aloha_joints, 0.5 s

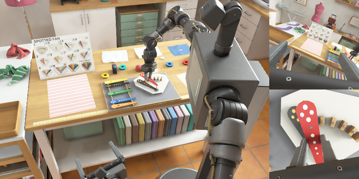R joints 67 81 -108 108 -51 -17 -20, 311 -545 81, 2 -3 -100, -75 -66 0, 28. L joints 15 59 18 108 -60 31 -110, 509 377 474, 52 -85 -9, -85 -52 9, 110. Torso joints 909. Camera 372 832 1152, 2 -76 -65, -100 -3 1
[0.257, 1.029, 0.317, 1.879, -1.043, 0.535, -1.922, 1.00, 1.170, 1.420, -1.879, 1.876, -0.894, -0.288, -0.349, 0.25, 0.909]

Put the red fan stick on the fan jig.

[0.256, 1.029, 0.317, 1.878, -1.043, 0.536, -1.923, 1.00, 1.191, 1.409, -1.928, 1.857, -0.857, -0.287, -0.353, 0.00, 0.909]
